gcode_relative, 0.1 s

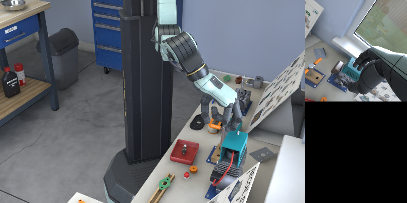R 691 -29 245, 2 0 -100, 70 72 1, 50, tips 20 21 149, 31 91 150, 8 90 150, -13 48 80. Camera 1487 -505 887, -80 27 -53, 31 95 0

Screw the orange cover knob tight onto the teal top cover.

G91 G1 X-11.2 Y-8.1 Z-10.8 A0.0 B0.0 C0.0 S46.1
